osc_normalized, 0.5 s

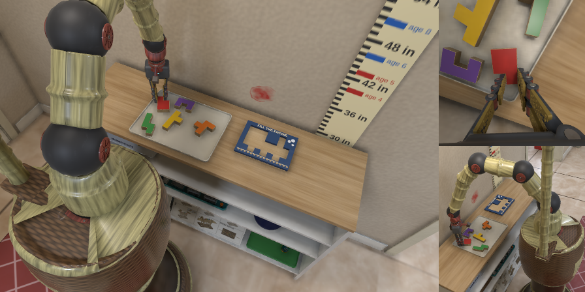R 615 172 37, -1 0 -100, -49 87 0, 25. Base. Camera -176 -385 1010, 56 18 -81, 41 -91 8

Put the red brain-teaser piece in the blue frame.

[0.000, -0.056, 0.242, -0.001, 0.006, -0.068, 0.76, 0.000, 0.000, 0.000]
